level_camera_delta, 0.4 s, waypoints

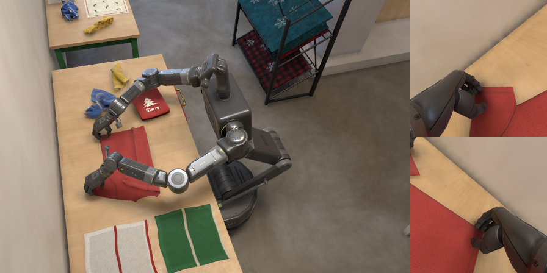R -448 1577 1219, 0 100 0, -95 0 -30, 24, tips 15 27 125, 21 66 125, 4 67 125, -12 67 122, -27 69 109. L -432 1578 913, 0 100 0, 95 0 30, 30, tips 15 -24 124, 21 -69 125, 4 -69 125, -13 -70 121, -28 -72 109. Base. Camera 2383, 5 78 62, 100 -6 0

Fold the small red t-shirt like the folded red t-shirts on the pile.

R500511500500500499500t500499500i500500500m500499500l500500500 L500511500500500500501t500500500i500500500m500499500r500500500l500500500
